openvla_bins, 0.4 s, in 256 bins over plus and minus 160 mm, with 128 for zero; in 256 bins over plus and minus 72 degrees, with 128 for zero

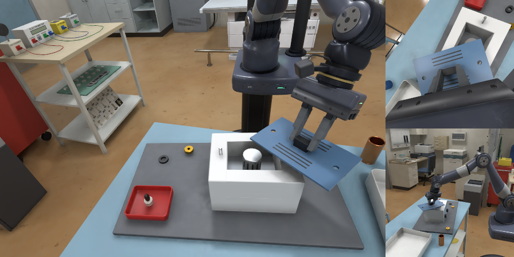R 231 24 483, -24 88 41, -57 -47 67, 31. Base. Camera 1345, -12 -77 -63

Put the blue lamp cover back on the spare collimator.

100 125 137 124 105 109 47 128 128 128
